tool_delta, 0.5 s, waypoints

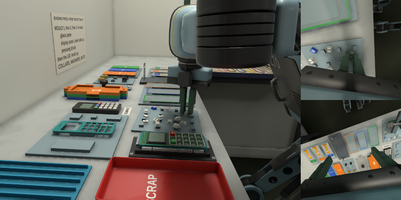R 130 -71 915, 0 100 0, -15 0 -99, 110. L 108 229 633, 0 100 0, 88 0 -47, 11. Base. Camera 250, 1 31 95, 100 -2 0

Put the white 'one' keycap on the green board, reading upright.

L500500491500500500494 B500500500
